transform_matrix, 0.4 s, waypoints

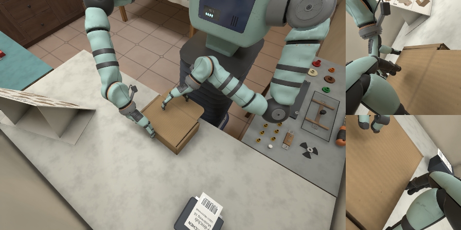R 506 -60 65, 5 0 -100, 5 100 0, 81, tips 12 -9 104, 17 88 105, 3 88 105. L 348 -14 100, 20 -1 -98, -86 47 -18, 81, tips 14 19 99, 17 -96 101, 4 -98 101. Base. Camera 660 216 684, -39 -31 -87, -59 80 -2
right matrix: -0.997 0.051 0.050 0.506 0.051 0.999 -0.005 -0.060 -0.050 -0.002 -0.999 0.065; gripper: 0.081; thumb: 0.012 -0.009 0.104; index: 0.017 0.088 0.105; middle: 0.003 0.088 0.105
left matrix: -0.466 -0.862 0.199 0.348 -0.881 0.474 -0.009 -0.014 -0.087 -0.180 -0.980 0.100; gripper: 0.081; thumb: 0.014 0.019 0.099; index: 0.017 -0.096 0.101; middle: 0.004 -0.098 0.101
base: 0.000 0.000 0.000

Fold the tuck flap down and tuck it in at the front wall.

right thumb: 0.013 -0.009 0.104; index: 0.018 0.088 0.104
left matrix: -0.454 -0.828 0.331 0.353 -0.880 0.475 -0.019 -0.014 -0.141 -0.300 -0.943 0.074; thumb: 0.013 0.018 0.099; index: 0.018 -0.099 0.099; middle: 0.004 -0.098 0.100
